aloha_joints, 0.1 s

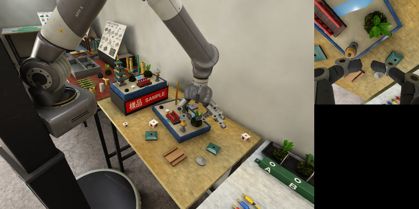R joints 49 35 -2 104 -15 50 10, 392 -423 116, -4 0 -100, 29 -96 -1, 16, tips 0 -21 158, 30 125 156, 0 18 160, -30 125 157. Torso joints 782. Base. Camera -175 -585 581, 70 44 -56, 54 -84 0
[0.863, 0.612, -0.029, 1.808, -0.255, 0.869, 0.178, 0.10, 0.000, -0.021, 0.158, 0.030, 0.125, 0.156, 0.000, 0.018, 0.160, -0.030, 0.125, 0.157, 0.782, 0.000, 0.000, 0.000]

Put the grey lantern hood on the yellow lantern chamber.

[0.936, 0.661, -0.084, 1.778, -0.172, 0.839, 0.285, 0.11, 0.000, -0.021, 0.158, 0.030, 0.125, 0.156, 0.000, 0.018, 0.159, -0.030, 0.125, 0.156, 0.782, 0.000, 0.000, 0.000]
